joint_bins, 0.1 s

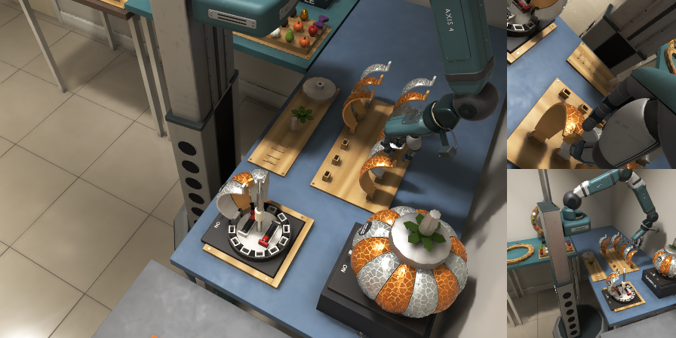R joints 18 61 88 63 171, 476 -144 193, 12 6 -99, -98 19 -11, 7, tips 15 31 124, 16 62 125, 6 43 74. Torso joints 935. Base. Camera 419 -863 978, -23 56 -79, 92 38 0

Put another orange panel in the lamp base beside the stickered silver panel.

128 131 126 127 128 18 128 128 128 128 128 128 128 128 128 128 128 128 128
